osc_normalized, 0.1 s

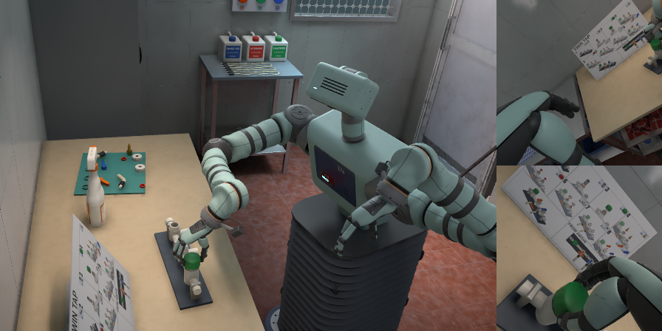R 623 35 106, -1 0 -100, 97 -25 -1, 35, tips 13 15 105, 20 63 105, 5 62 105. L 405 365 330, -1 0 -100, -100 0 1, 81, tips 13 10 103, 18 -89 104, 3 -90 105. Base. Camera 1064 922 973, -48 -72 -50, -86 51 8

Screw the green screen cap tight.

[0.004, 0.000, 0.004, -0.002, -0.003, -0.200, 0.47, -0.005, -0.048, 0.009, 0.003, 0.030, 0.005, 0.000, 0.025, 0.010, 0.000, 0.000, 0.000, 0.000, 0.000, 0.000, -1.00, 0.000, 0.000, 0.000, 0.000, 0.000, 0.000, 0.000, 0.000, 0.000, 0.000, 0.000, 0.000]
